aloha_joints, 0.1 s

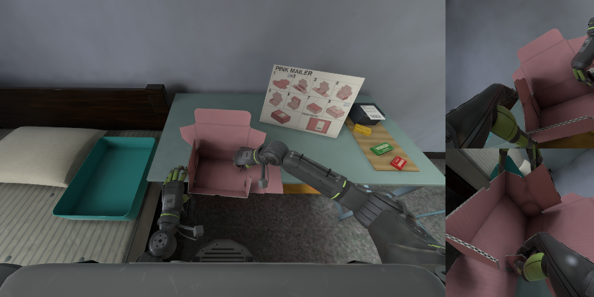R joints 36 36 -58 102 47 -54 -26, 465 -90 823, 28 -12 -95, 30 95 -4, 0, tips 17 45 121, 21 57 125, 4 56 124, -13 53 122, -28 55 109. L joints -33 12 -19 119 89 21 -76, 367 140 861, 74 -15 -66, -68 -13 -73, 95, tips 15 9 124, 21 -100 126, 4 -102 126, -13 -103 122, -27 -101 104. Torso joints 473. Base. Head 0 53. Camera 95 0 1434, 61 0 -79, 0 -100 0
[-0.577, 0.216, -0.334, 2.085, 1.560, 0.359, -1.334, 0.99, 0.015, 0.009, 0.124, 0.021, -0.100, 0.126, 0.004, -0.102, 0.126, -0.013, -0.103, 0.122, -0.027, -0.101, 0.104, 0.624, 0.635, -1.020, 1.780, 0.814, -0.934, -0.449, 0.00, 0.017, 0.045, 0.121, 0.021, 0.057, 0.125, 0.004, 0.056, 0.124, -0.013, 0.053, 0.122, -0.028, 0.055, 0.109, 0.473, 0.000, 0.000, 0.000, 0.001, 0.918]

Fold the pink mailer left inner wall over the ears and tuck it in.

[-0.576, 0.216, -0.334, 2.085, 1.560, 0.358, -1.336, 0.97, 0.015, 0.009, 0.124, 0.022, -0.100, 0.126, 0.004, -0.103, 0.125, -0.013, -0.103, 0.122, -0.028, -0.102, 0.103, 0.624, 0.633, -1.022, 1.776, 0.816, -0.935, -0.451, 0.00, 0.016, 0.072, 0.106, 0.019, 0.031, 0.111, 0.005, 0.052, 0.123, -0.013, 0.052, 0.122, -0.028, 0.055, 0.109, 0.473, 0.000, 0.000, 0.000, 0.002, 0.918]
